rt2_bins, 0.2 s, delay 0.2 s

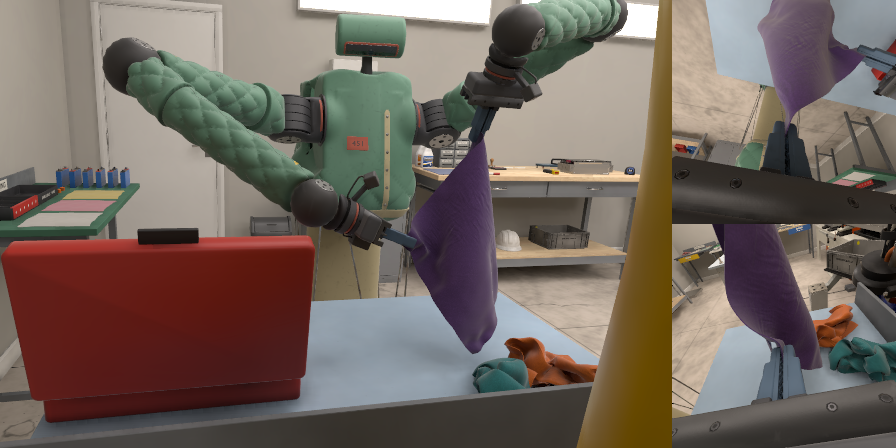R 723 -88 254, -5 92 -38, 100 5 -1, 2. L 688 55 462, -44 -5 -90, 3 -100 3, 2. Base. Camera 1623 -450 504, -95 23 -22, 22 97 4

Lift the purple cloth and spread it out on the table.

0 128 128 128 128 128 128 255 128 127 128 128 128 128 254 128 128 128
